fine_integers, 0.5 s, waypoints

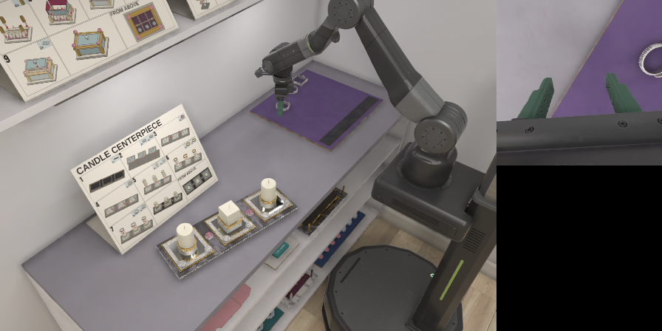R 649 -27 108, 0 0 -100, 57 -82 0, 66. Base. Camera -153 1124 1107, 47 -56 -68, -77 -64 -1
64851,-2744,10751,-29948,-9401,28,6566,0,0,0

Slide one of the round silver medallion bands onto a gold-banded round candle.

72067,-14594,5908,-27727,-14822,-15,6566,-7,-23,-1
